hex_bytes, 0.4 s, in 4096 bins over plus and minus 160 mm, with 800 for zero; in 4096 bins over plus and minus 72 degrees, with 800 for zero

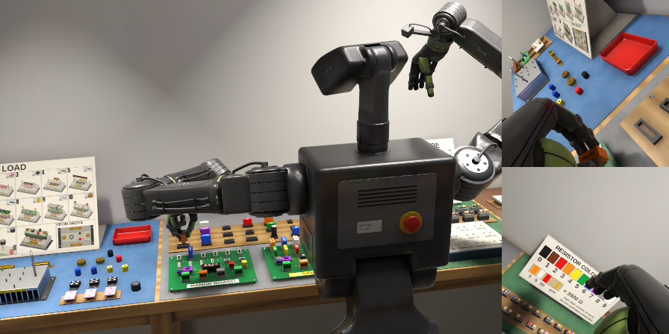R 464 284 1494, 0 100 0, -13 0 99, 96, tips 15 -12 123, 21 106 124, 4 106 125, -13 107 122, -28 104 102. L -229 671 1445, -3 100 1, 100 3 -7, 7, tips 15 -35 124, 24 -57 126, 7 -58 125, -10 -42 56, -22 -41 51. Base. Camera 753, -1 31 95, 100 5 0

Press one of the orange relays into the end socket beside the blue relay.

8048017FF8008008000008008008008008008008008008008008008008008008006FF74A8D97FF7F96DDFFF800800800800800800800800800800800800800800800800800800
